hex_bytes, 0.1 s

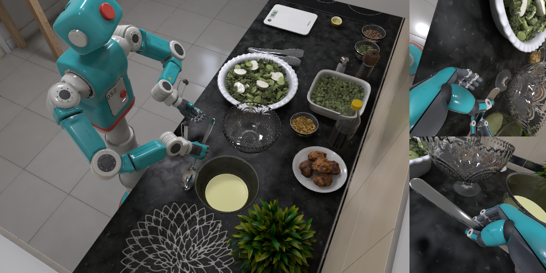R -47 974 644, 13 79 60, 91 14 -38, 0, tips 11 21 82, 14 29 78, 3 29 77, -8 29 75, -18 46 72. L -49 928 752, 84 10 -54, -13 -92 -36, 31, tips 10 -11 82, 14 -51 83, 3 -51 83, -8 -52 81, -19 -53 72. Camera 1936, -4 82 58, 100 4 0

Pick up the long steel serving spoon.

7FC8047FF800800800FFF8008008008008008008008008008008008008008008007C67F181B800800800845800800800800800800800800800800800800800800800
